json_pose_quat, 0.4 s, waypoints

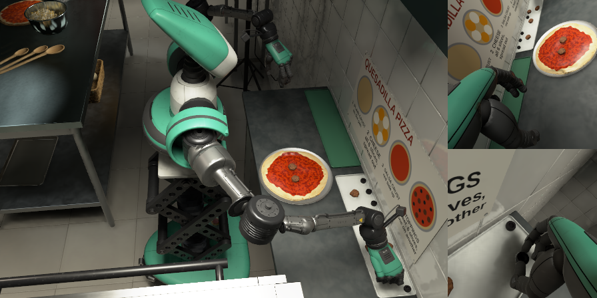R 554 -517 28, 13 6 -99, 35 -94 -1, 7, tips 17 30 106, 18 61 108, 6 43 70, -10 41 62, -21 40 56. L 331 190 236, 1 1 -100, -59 81 0, 62, tips 15 -8 124, 24 -85 125, 6 -86 125, -9 -40 66, -21 -39 59. Base. Camera 32 -1015 1162, 6 68 -73, 100 -9 -1
{"right": {"position": [0.554, -0.517, 0.028], "rotation": [0.019, -0.981, -0.178, -0.070], "gripper": 0.007, "thumb": [0.017, 0.030, 0.106], "index": [0.018, 0.061, 0.108], "middle": [0.006, 0.043, 0.070], "ring": [-0.010, 0.041, 0.062], "little": [-0.021, 0.040, 0.056]}, "left": {"position": [0.331, 0.190, 0.236], "rotation": [0.005, -0.308, 0.951, 0.001], "gripper": 0.062, "thumb": [0.015, -0.008, 0.124], "index": [0.024, -0.085, 0.125], "middle": [0.006, -0.086, 0.125], "ring": [-0.009, -0.040, 0.066], "little": [-0.021, -0.039, 0.059]}, "base": [0.000, 0.000, 0.000]}

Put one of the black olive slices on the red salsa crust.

{"right": {"position": [0.520, -0.427, 0.040], "rotation": [0.025, -0.954, -0.293, -0.065], "gripper": 0.006, "index": [0.018, 0.061, 0.107], "middle": [0.006, 0.043, 0.071], "little": [-0.021, 0.039, 0.057]}, "left": {"position": [0.330, 0.190, 0.236], "index": [0.024, -0.086, 0.125], "ring": [-0.010, -0.040, 0.065], "little": [-0.020, -0.039, 0.059]}}
